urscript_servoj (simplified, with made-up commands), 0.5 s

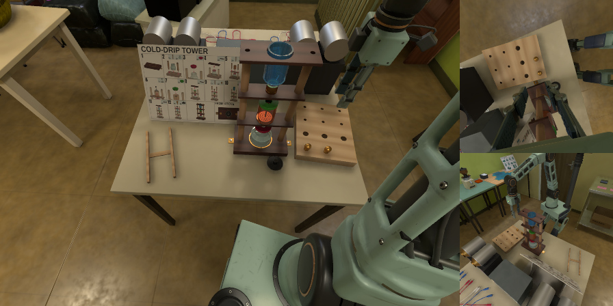R joints -3 14 -4 100 1 66 -101, 484 -4 301, 0 0 -100, -99 -16 0, 44. Torso joints 315. Base. Camera -16 156 696, 49 16 -86, 32 -95 0
servoj([-0.0561, 0.2448, -0.0785, 1.7441, 0.0249, 1.1534, -1.7607])
rq_move(174)
set_torso([0.315])
set_base([0.000, 0.000, 0.0000])

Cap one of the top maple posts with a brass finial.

servoj([-0.0733, 0.3733, -0.0839, 1.9493, 0.0413, 0.8139, -1.7229])
